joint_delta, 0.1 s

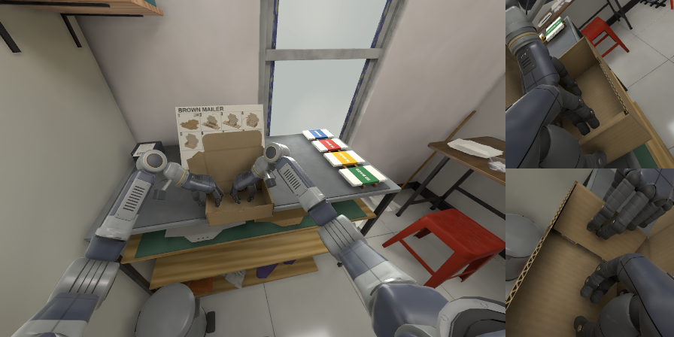R joints 10 60 -39 59 67 -89 -56, 571 -25 842, 1 0 -100, 8 100 0, 24, tips 16 29 123, 24 67 124, 6 68 124, -10 41 65, -22 39 59. L joints 28 58 -44 73 80 -93 -55, 533 98 877, 1 -12 -99, -8 99 -12, 27, tips 15 -25 125, 23 -68 125, 6 -67 125, -10 -40 66, -22 -39 60. Torso joints 480. Base. Camera 117 -9 1354, 78 -9 -62, -11 -99 0

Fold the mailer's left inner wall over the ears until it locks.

R500495495493494502494506t499497501i501502501m500502501l500500500 L473535463492451479539497t500500500i500501500m501503499r500500500l500500500 T499 B500500500
